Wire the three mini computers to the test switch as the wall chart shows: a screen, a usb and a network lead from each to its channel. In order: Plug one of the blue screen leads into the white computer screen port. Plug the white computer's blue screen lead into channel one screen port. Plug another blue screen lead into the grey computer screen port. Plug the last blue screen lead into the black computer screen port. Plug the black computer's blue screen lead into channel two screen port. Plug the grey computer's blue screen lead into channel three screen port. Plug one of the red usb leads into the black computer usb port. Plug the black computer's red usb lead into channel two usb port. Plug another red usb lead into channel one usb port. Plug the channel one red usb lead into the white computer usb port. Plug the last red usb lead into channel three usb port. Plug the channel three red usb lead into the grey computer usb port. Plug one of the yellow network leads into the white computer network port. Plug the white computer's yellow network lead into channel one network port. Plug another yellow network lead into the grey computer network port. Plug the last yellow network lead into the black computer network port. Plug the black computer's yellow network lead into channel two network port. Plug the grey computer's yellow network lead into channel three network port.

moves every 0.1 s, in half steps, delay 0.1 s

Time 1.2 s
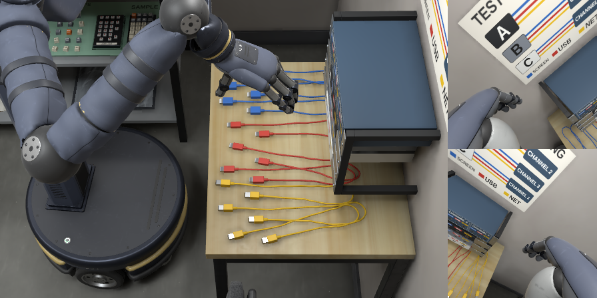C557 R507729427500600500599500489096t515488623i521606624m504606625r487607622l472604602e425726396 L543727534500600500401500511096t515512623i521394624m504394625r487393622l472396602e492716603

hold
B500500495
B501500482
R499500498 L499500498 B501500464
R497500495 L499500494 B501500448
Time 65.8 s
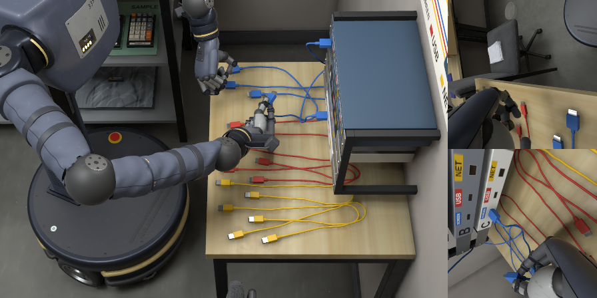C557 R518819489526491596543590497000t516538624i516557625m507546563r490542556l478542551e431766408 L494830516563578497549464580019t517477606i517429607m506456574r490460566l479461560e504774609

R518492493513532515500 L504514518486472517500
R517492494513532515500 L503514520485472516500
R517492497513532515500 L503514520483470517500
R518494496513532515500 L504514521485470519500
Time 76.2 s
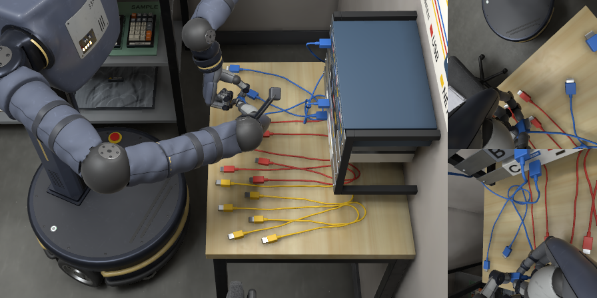C557 R502824494457532585566575506000t515539623i516558625m506544570r490540562l480539556e438766414 L502826497580557482559420512010t516470606i520436607m506455563r490457556l478458551e511760574

Rm500500497r500500497 L499498501t500508501i499494500m500501505r500502504l500502504
Rm500500497l500500498 L487492504t501505500i498496500m500502507r500501504l500501503
Rm500500497r500501497l500501498 L475482506i497498500m500501509r500502507l501502506
L465474507m500500506l501501503
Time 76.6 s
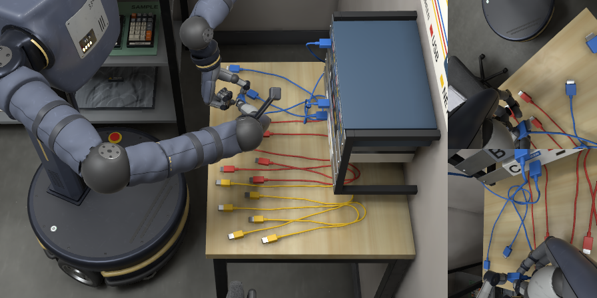C557 R502824494457532585566575506000t515539623i516558625m506544567r491540559l479539553e438766414 L500824498580556481559420513018t516477606i518430607m506457570r490459560l478460554e511759574

Rm500500497 L460472509503500500500m500499504r500500504l500500502
Rr499501499l500501499 L465476507503498500500r500500502l500500502
L476484504r500500502
Rm500501498r499501499 L489492503m500500501r500500502
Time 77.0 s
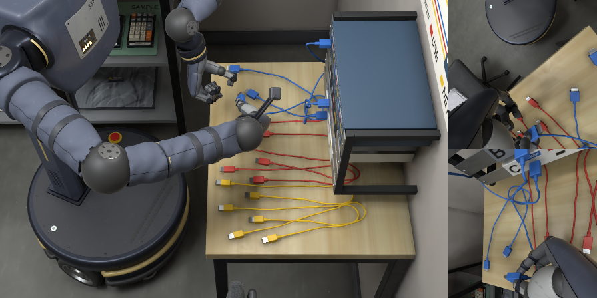C557 R502824494457532585566575506000t515539623i516558625m506545565r490541557l479540552e438766414 L493819499581556482559420512019t517477606i517430607m506456573r490459564l478461558e511756571

Lr500500502l501500502
Rr500501499l500501499
hold
L500502500499500501500
R503498497506506500500 L504504504496496504500
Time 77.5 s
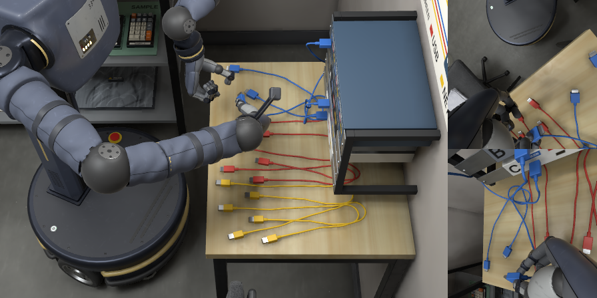C557 R502824494457532585566575506000t515539623i516558625m506546563r490542556l478542551e438766414 L492818499581556482559420512019t517477606i517430607m506456574r490459566l479461559e511756571

R507496496508512500500 L507508510490492510500
R511492494514520500500 L513514515485486516500
R515488493520528500500 L519518521480482520500e501526574
R515486493521530501500 L521520524479480524500e495526582
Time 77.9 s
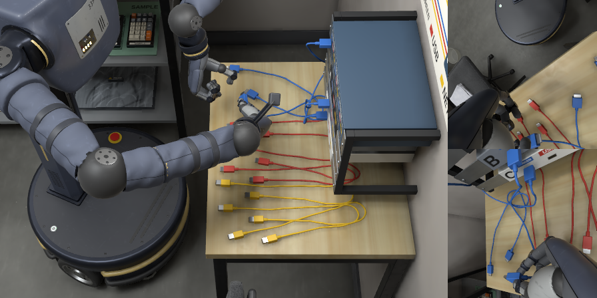C557 R505822493470523593567574504000t515539623i516558625m506546563r490542556l478542551e434769411 L495822502576563484565429527019t517477606i517430607m506456574r490459566l479461559e511760582

R514488491521530501500 L521522524479480524500
R515488493524530501500 L521522521478480523500
R515486493524530501500e473518482 L523520522478480523500
R515488493521530501500 L521522524478482523500
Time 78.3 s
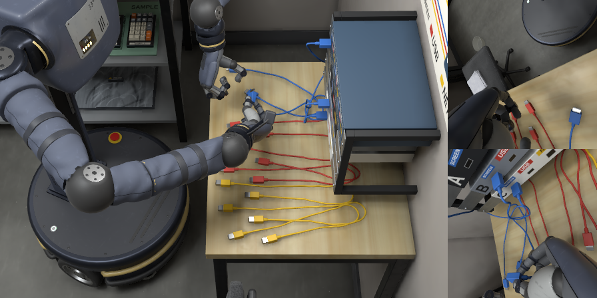C557 R509819491491506599567574501000t515539623i516558625m506546563r490542556l478542551e429774406 L499827507566573483571447547019t517477606i517430607m506456574r490459566l479461559e508767599

R515488493521530501500 L521522524478482523500
R517488494523530503500 L521522524479480524500
R515488493521530504500 L521522524479480524500
R515488493518528507500 L521522524478480523500
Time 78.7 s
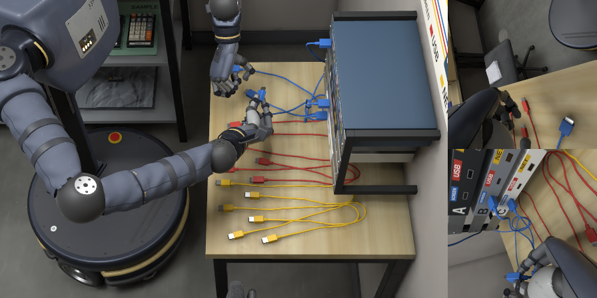C557 R513816490511492599566575499000t515539623i516558625m506546563r490542556l478542551e424779404 L503831512556580480570466562019t517477606i517430607m506456574r490459566l479461559e502772613

R516486496518526510500 L521522524478480523500
R517486497518526513500 L523522525478480523500
R517486497517526514500 L521522524479482521500
R517486494516524518500 L519518518483486517500
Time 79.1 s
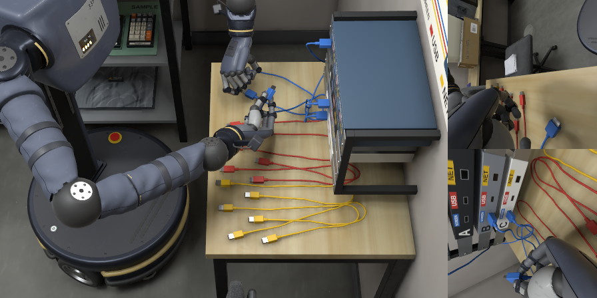C557 R517813489531481593559581497000t515539623i516558625m506546563r490542556l478542551e424778403 L507836517545585474564489576019t517477606i517430607m506456574r490459566l479461559e495776624

R516486496516522521500 L511512511487490513500
R517484497514522523500 L506506506493494507500
R517484497514520525500 L500502503
R518482496514518528500
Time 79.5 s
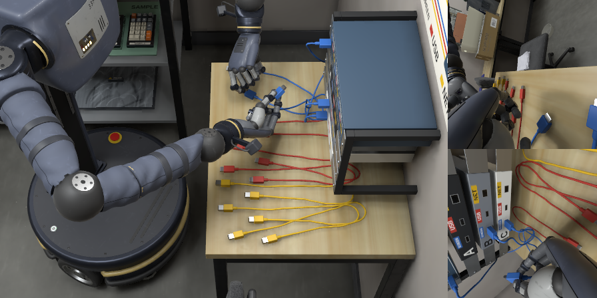C557 R522809487551478583543590498000t515539623i516558625m506546563r490542556l478542551e427769405 L509838519540586470559500581019t517477606i517430607m506456574r490459566l479461559e493777627

R518484496514518528500
R518484496513520527500
R517484497514520528500 L500500500
R517482497513518530500
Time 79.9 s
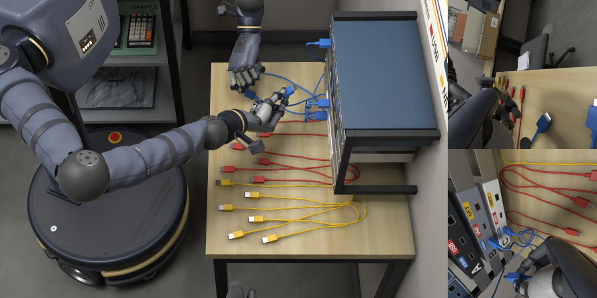C557 R526806486565481573525597503000t515539623i516558625m506546563r490542556l478542551e431756409 L509838519540587470559500581019t517477606i517430607m506456574r490459566l479461559e493777627

R518482496513518530500
R521482496513520527500
R525484497514522525500
R534488500514524523500
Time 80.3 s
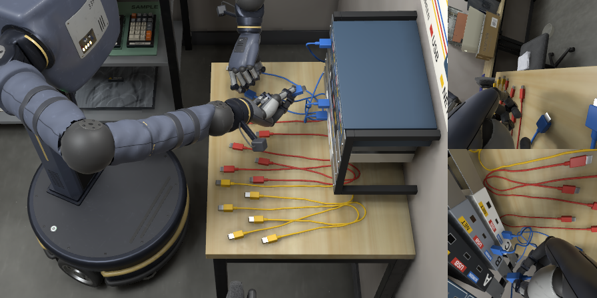C557 R531803485578489561506599511000t515539623i516558625m506546563r490542556l478542551e435742417 L509838519540586470559500581019t517477606i517430607m506456574r490459566l479461559e493777627

R541492501513524521500
R538496501510522515500
R530496501507516510500
R514498500504510504500
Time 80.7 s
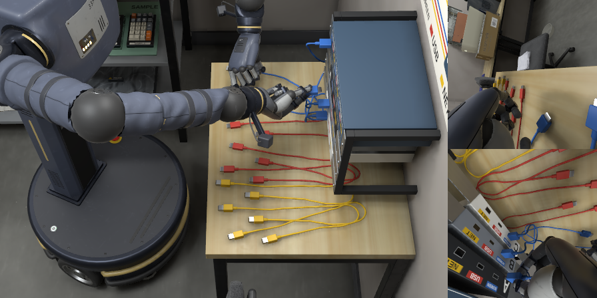C557 R540802485588495547495598519000t515539623i516558625m506546563r490542556l478542551e440736426 L509838519540586470559500581019t517477606i517430607m506456574r490459566l479461559e493777627

hold
hold
hold
R507500501499498501500
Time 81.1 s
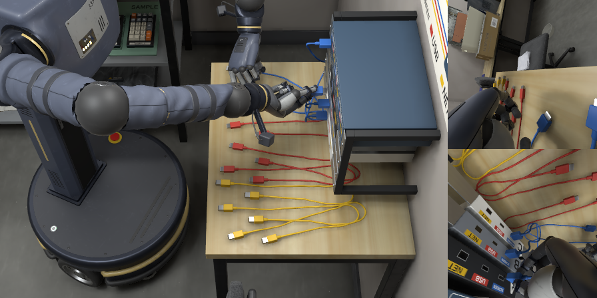C557 R541801484590496544494598521000t515539623i516558625m506546563r490542556l478542551e441736426 L509838519540586470559500581019t517477606i517430607m506456574r490459566l479461559e493777627

R514500500497498503500
R516500498497500503500
R514500500
R511498500
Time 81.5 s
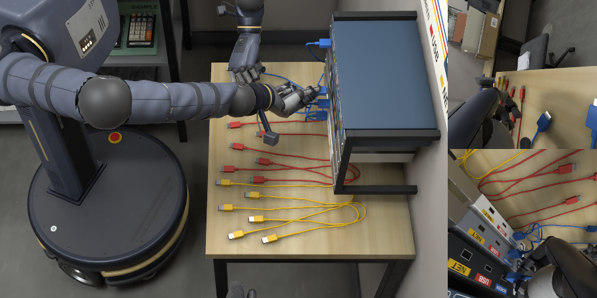C557 R544801484589498545493598519000t514539623i516558625m506546563r490542556l478542551e442735430 L509838519540586470559500581019t517477606i517430607m506456574r490459566l479461559e493777627

R510500499
hold
R507500499
hold
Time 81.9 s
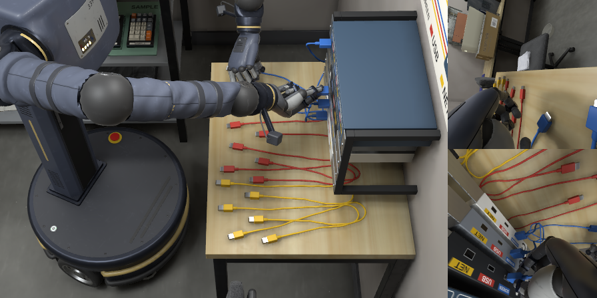C557 R544802484589498545492598519000t514539623i516558625m506546563r490542556l478542551e443735430 L509838519540586470559500581019t517477606i517430607m506456574r490459566l479461559e493777627

hold
R510498499504500499500
R514496497508500500500
R520496494
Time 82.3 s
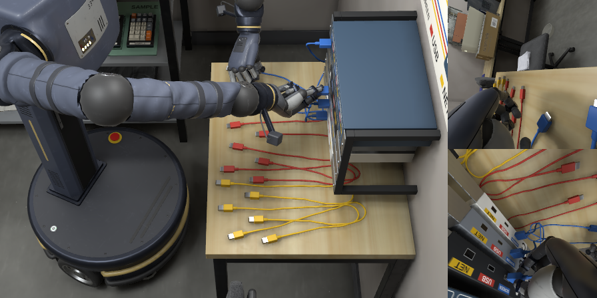C557 R545801484589497545492597522000t514540623i516559625m506546563r490542556l478542551e443736429 L509838519540586470559500581019t517477606i517430607m506456574r490459566l479461559e493777627

R524496496
R528496497
R531496497
hold
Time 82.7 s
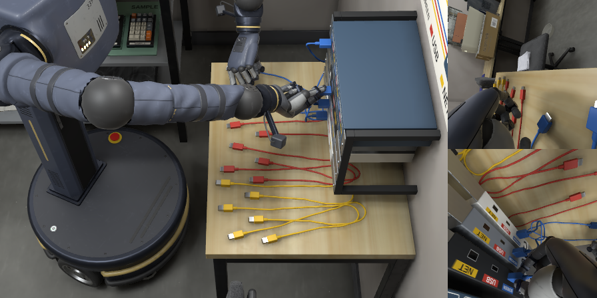C557 R546801484589497546491597523000t512540623i516559625m506546563r490542556l478542551e444737430 L509838519541586470559500581019t517477606i517430607m506456574r490459566l479461559e493777626

R523498497
hold
hold
R516498498 L501518501501494501500
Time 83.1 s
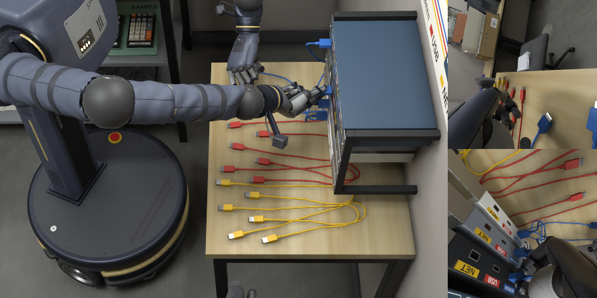C557 R546801484589497546491597523000t512540623i516559625m506546563r490542556l478542551e444737430 L509838519541586470559500581019t517477606i517430607m506456574r490459566l479461559e493777627

R508498500 L497532503503488503500
R501498501 L494544503503486503500
R497498503t506529486r500501500 L493546501501486501500
Rt504518492i504477489m500499502r500500501l500499501 L494538500
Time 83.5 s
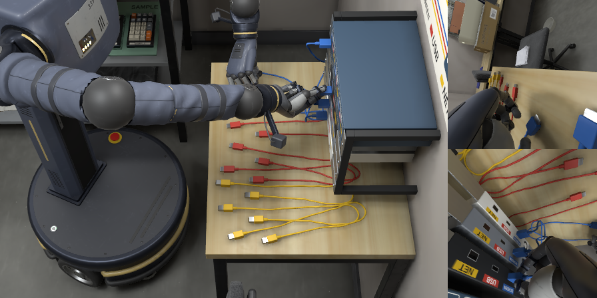C557 R546801484589497545492597523000t513540623i516559625m506546563r490542556l478542551e443737429 L508846519542588476551500586019t517477606i517430607m506456574r490459566l479461559e493780626

R499498501t502496500i500499498m500498506r500499506l501498506 L497524500t501496500i501504500
R499498501501502499500t502480502i499514500m500498509l501498505 L500512500t501495500
Rt501477501i499517500m500499505r500499504l500499504 L499504501499500499500i501504500
R499498501500502500500t501480501i499518501m500500504r500498504l500500502 Lt500497500i500504501
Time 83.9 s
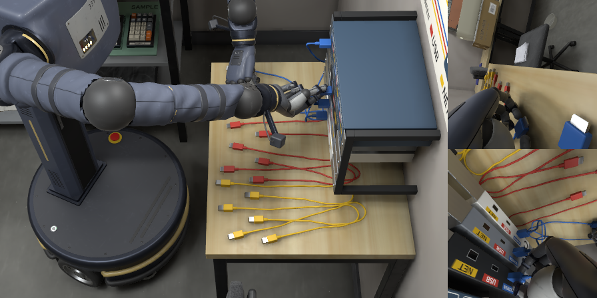C557 R546801484590496544493597524021t515521625i515572625m506543571r490541562l478539556e443737429 L507850519543587475550500586013t517473606i518434607m506456574r490459566l479461559e493781625

R497500500t500492500i499508500m500500504 Li500504501
R484502493497494497500t500499500i500501500m500501507r500499503l500500502 L501500501499500499500t500498500i500504501
R470502482494488492500 Lt500498500i500505500
R457502475491482486500i500498500r500501501l500500502 L500502500t500497500i500505500
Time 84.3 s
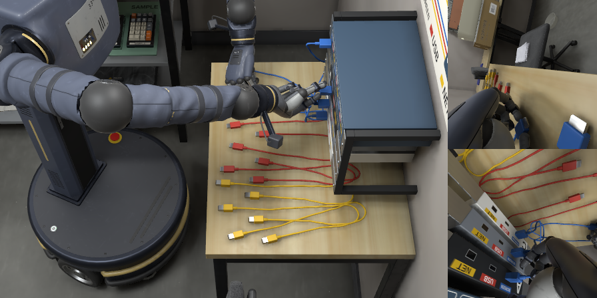C557 R541801482587494549496598520028t515517625i515576625m506544577r490539565l478539558e440738425 L507849519543587475550500587008t517470607i518438608m506456574r490459566l479461559e492781626

R452502475490476482500t500506500i500496500m500500499r500501501 Lt500500499i500501500
R455504481491474477500i500495500m500500497 L500502500500500497500t501496498i501504498m500500499r500500499l500500499
R463504486493474473500i500495500 L500500500t501491495i502509495m500500497r500500497l500500497
R469504492494476472500t500504500i500495500 L500484500503504497500t501487494i502512493e504486499
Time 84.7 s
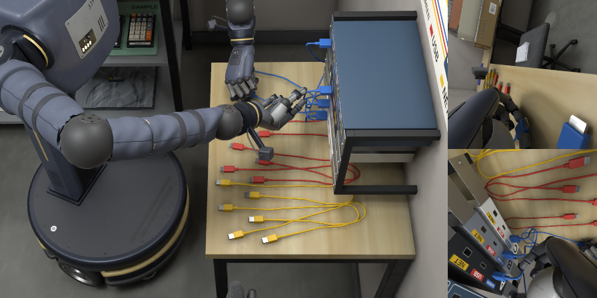C557 R532801479576485563507599515020t515523625i515572625m506544575r490540566l478539559e432748411 L507849519544586475550500587007t518470606i518438608m506456573r490459565l479461558e492781626

R472502495493476473500t500504500i500495500 L500466497506506494500t501490496i502510495m500500497r500500497
R473500493491474475500t500504499e476544473 L497458492510512487500t500493498i501508497m500500497r500500497l501499498
R473500493491474477500t501514497i502486497m500500498r500500498l501500499e479536479 L494460486513518484500t500495498i501507497m500500497l501499498
R473500493490472479500t500504499i500495499m500499500r500500499l501500500 L496468479514520480500m500500497r500500497l501499498
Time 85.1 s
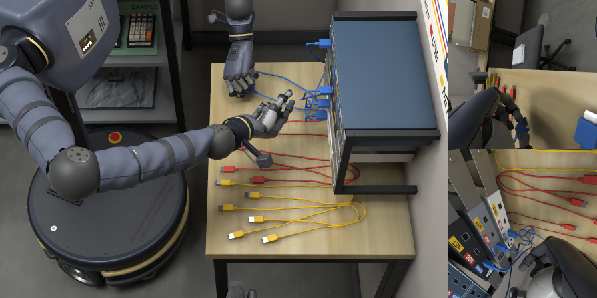C557 R525801478557476579525596511006t516532623i516562624m506544573r490540565l479540559e426758405 L507841517550584476558488580007t518469607i518438608m506456569r490459561l479460555e495777624

R473500493487472482500t501511497i502489497m500500498r500500498l501500498 L494478475517522477500m500500497r500500497l500500498
R473498496484472485500t499494502i498507502m500500501r500500501l500500501 L491482472518524476500m500500497l500500498
R473498496483472486500i499507502 L491482475518524476500m500500497r500499497l500500498
R473498496482470487500t499492502 L491482475518524476500
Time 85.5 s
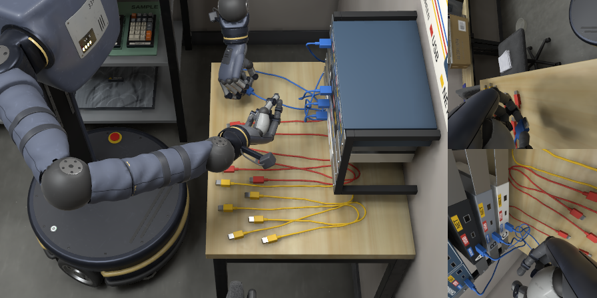C557 R519801478539480590533594507008t515530624i515564625m507544574r490540566l479539559e423760403 L506837512559578477567470568007t518469606i518438608m506456565r490459559l479459553e501775615

R476496496479470490500 L491482475517524477500m500499498r500499498l500499498
R477500497479470490500 L491482475517524477500
R479504502479470490500 L491482475518524476500
R484510504480470489500e516486513 L491482475518524476500m500499499r500499499
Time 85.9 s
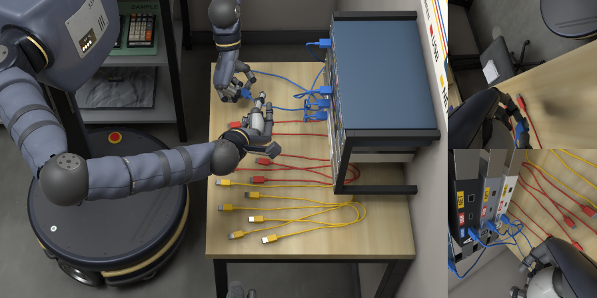C557 R513802477514494599540591500013t515527624i515567626m507544574r490540566l479539560e423757403 L504832506569568475570447548007t518469606i518438608m506455563r490459557l478459551e506772604

R487516507482470487500 L493482476517524477500
R490524510484470485500 L494482475517524477500
R492528511486468483500 L494482475518524476500
R493532513486468483500 L491482475518524476500
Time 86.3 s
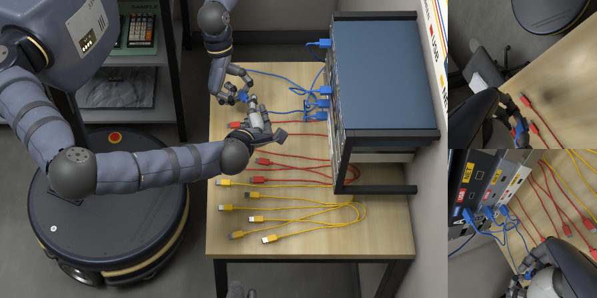C557 R510808480490506599551586500013t515527624i515567626m507544574r490540566l479539560e428758406 L503828500575559470566430527008t518469606i518438608m506455563r490458556l478459551e510768592

R494532514487470482500 L493484476517522477500e509468445
R494532517487470482500 L494486480513518482500e505476455
R494534517487468482500 L496490487510514487500e503484469
R494534517487468482500 L497494494504508493500
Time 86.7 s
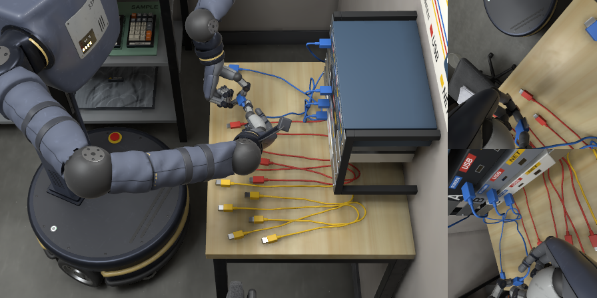C557 R508815482472516595560580504013t515527624i515567626m507544574r490540566l479539560e434762410 L502826497578553466560421513008t518469606i518438608m506455563r490458556l478459551e511763583

R494530517489470483500
R494526514489476486500
R496518510491484489500
R499510504496492496500
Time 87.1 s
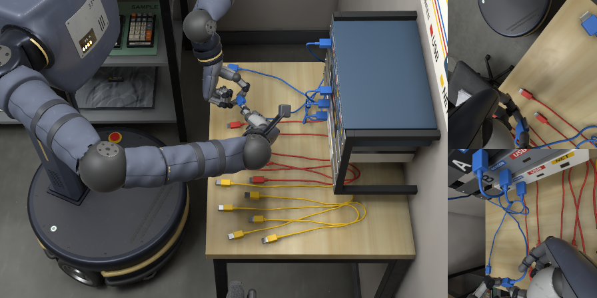C557 R506821485458527586567573510013t515527624i515567626m507544574r490540566l479539560e438765414 L502825497578552465559420513008t518469606i518438608m506455563r490458556l478459551e511763582

R499502501499496499500
hold
hold
hold
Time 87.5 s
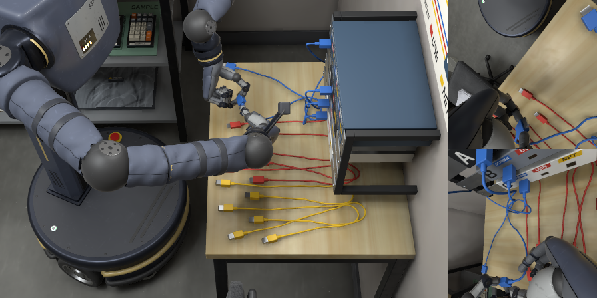C557 R506821485456528585568573511013t515527624i515567626m507544574r490540566l479539560e439765415 L502825497578552465559420513008t518469606i518438608m506455563r490458556l478459551e511763582

hold
R494502511499498499500
R490504524497496494500
R485506533496494493500e506490506 L500500500
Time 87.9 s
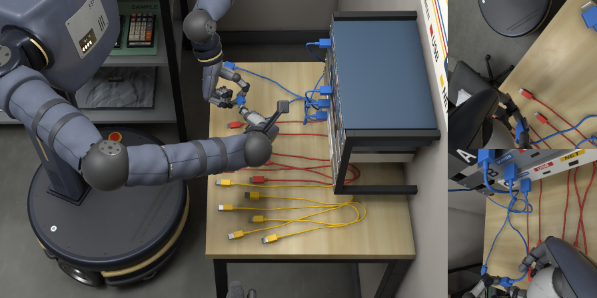C557 R505822487455529585569572511013t515527624i515567626m507544574r490540566l479539560e439764415 L502825496578552465559420513008t518469606i518438608m506455563r490458556l478459551e511763582

R483506534497496494500t500505500i500495500e507486507
R485506530t500506500i500494500e504492504
R487506521499498499500i500494500
R492506511t500505500i501493500
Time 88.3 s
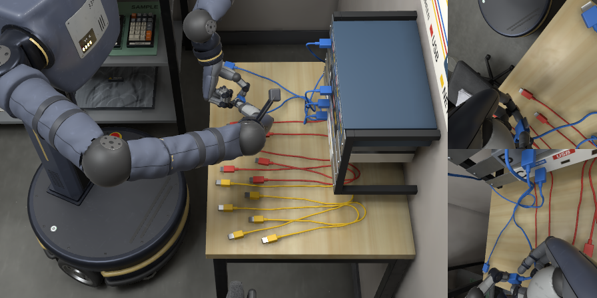C557 R502823493454532583570570512005t515532624i515561626m507544574r490540566l479539560e440762416 L502825497578552465559420513008t518469606i518438608m506455563r490458556l478459551e511763582

R497502506500500500500t500504500i501494500 Lt499494497i501508496r499499500
R500500503501502501500t500504500i501493500 Lt500493497i502509496
Ri500499499 Lt500491496i502510495
Rt501513496i502484494m500500499r500500499l500500499 Lt500490495i502511494
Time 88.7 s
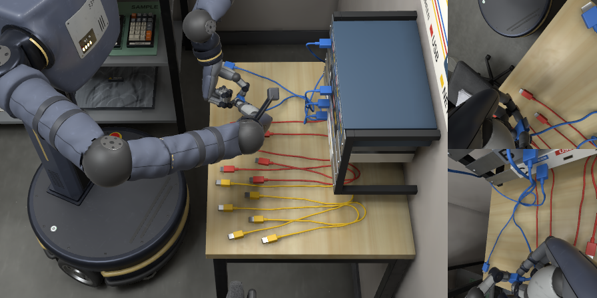C557 R502824494455532583570570511001t515535625i516558627m507544574r490540566l479539560e440763416 L502825497578552465559420513008t518469606i518438608m506455563r490457556l478459551e511763582

R497498503503500500500t503526489i505471487m500500497r500500497l500500497 Lt500489494i502513493
Rt505535482i508462480l501500497 Lt500487494i503514493
Rm500500497r500500497 Lt500490496i502511495
R499498501500502500500t505534483m500500497r500500497l501501498 Lt500497499i501504499
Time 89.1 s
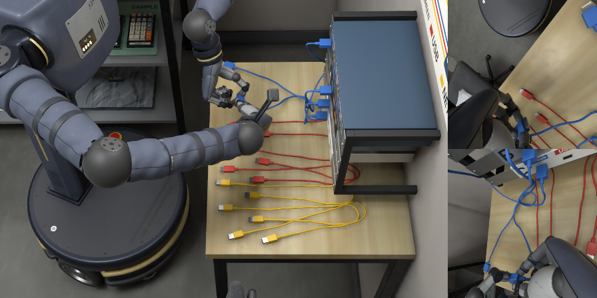C557 R502824494455531584570570512000t514537624i516556626m507544571r490540563l479540557e439763415 L502825497578552465559420513008t518469607i519439608m506455563r490457556l478459551e511763582

Rm500500497l500500498 Lt500501500i499499500
Rm500500497r500500497l500500498 Lt500503501i499497500
Ri508463479m500500497r500500497l500500498 L501502499500502500500t500504500i499496500
Lt500505501i499496500
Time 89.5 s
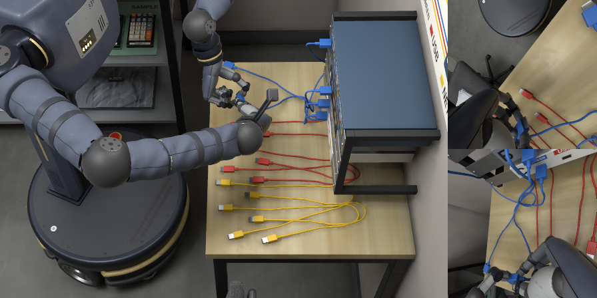C557 R502823494456531584570570511000t515536624i516556626m507545567r490540559l479540554e439763415 L502825496578552465559420512013t518472607i518435608m506455563r490457556l478459551e511763582

R500500500t505535482m500500497r500501497l500501498 L499498501t499506500i499493499m500501505r500502503l500500503
L487492507t499504499m500502507r500501503l500501503
L475484512t499502499m500502507r500502507l501502506
Rm500500497r499501499l500501498 L465476516i500499500m500500506r500500504l500501504
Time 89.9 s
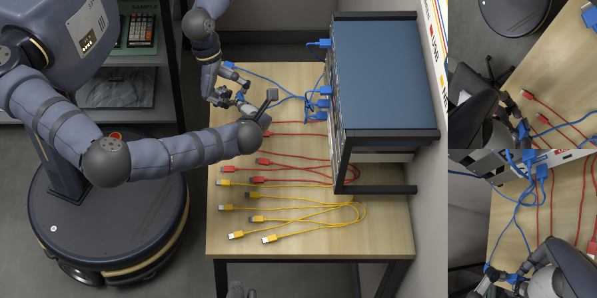C557 R502824494456531584570570511000t514537624i516556626m507545566r490541557l478541552e439763415 L500824498578552464559420512019t517477606i517429607m506457569r490459560l478460554e511762583

L461474517500498500500m500500505r500500504l500500503
L466478514r500500502l500500502
Rr500502499 L477484509r500500502
L490492504
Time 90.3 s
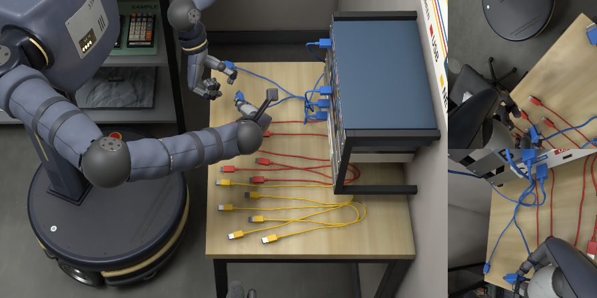C557 R502824494456531584570570511000t514537624i516556626m507546563r490542556l478542551e439763415 L492819501578552465559420513019t517477606i517429607m506457574r490459564l478460558e511759582

Lr500500501l501500501
Lr500501501
hold
Lr500501501l500501501
R503494497504506501500 L500502508499496504500
R508490494509514503500 L504504518496492513500
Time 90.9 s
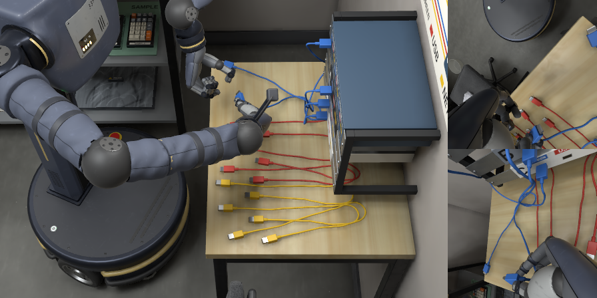C557 R502823494457530585570570511000t514537624i516556626m507545563r490543556l478542551e439763415 L493819501578553466560421514019t517477606i517429607m506457574r490460566l478461560e511759583

R513484493514522506500 L509504531492486520500
R515478493517530508500 L512504540489482526500
R517476491520532508500 L512506542488482530500
R517476491520532508500 L512508545488482530500
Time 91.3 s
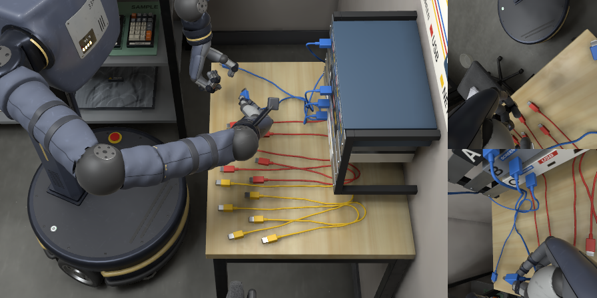C557 R506819493471519594568573506000t514537624i516556626m507545563r490543556l478542551e434765410 L494820508572562470569432525019t517477606i517429607m506457574r490460566l478461560e508763599

R517478491520532508500 L513508544486480528500
R517478491518534507500 L513508544487480527500
R517478491518534507500 L512508545486480526500
R517476491518532510500 L512508545486478523500
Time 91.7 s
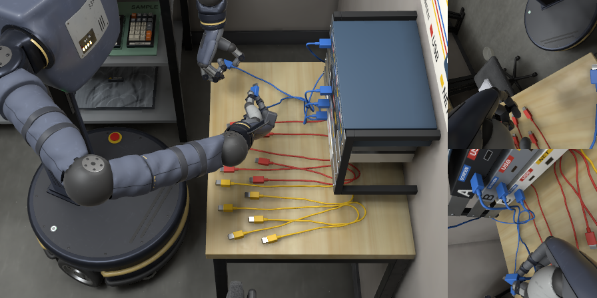C557 R510814491494504600565576500000t514537624i516556626m507545563r490543556l478542551e429767406 L496822518562574473577451541019t517477606i517429607m506457574r490460566l478461560e500767617

R515476493518532510500 L512508545486476523500
R515476493517532511500 L512510542487474521500
R517476494517530514500 L512510542487474518500
R517476494517530514500 L512510545486474517500
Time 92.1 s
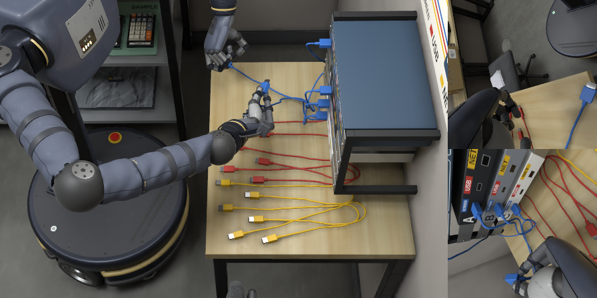C557 R515808489518492598558581496000t514537624i516556626m507545563r490543556l478542551e426765404 L499825527554581476574468559019t517477606i517429607m506457574r490460566l478461560e489769631

R517476494516530515500 L512510545485472516500
R516476496516530515500 L510510544486470514500
R517474494516528518500 L510508544487468513500
R517474494516528521500 L510508544487468513500
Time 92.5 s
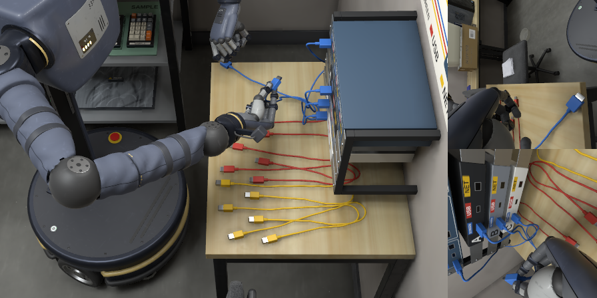C557 R519803488541484590547588495000t514537624i516556626m507545563r490543556l478542551e426759405 L501827537550584478562484577019t517477606i517429607m506457574r490460566l478461560e477770642

R518474496514528523500 L510510544486468511500
R518474496514528523500 L510510544486470511500
R517472497514526523500 L507508535489476509500
R518472496513526524500 L507504524494482506500
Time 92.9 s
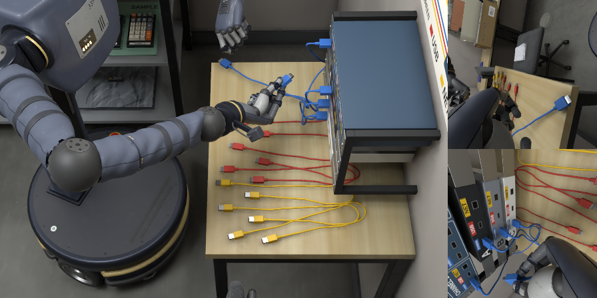C557 R525796486563483576529596498000t514537624i516556626m507545563r490543556l478542551e428747409 L503829547547586480542498591019t517477606i517429607m506457574r490460566l478461560e465768649

R520474494513528524500 L503502511497490503500
R520474497514528523500
R521474498514528523500
R525476497513528521500
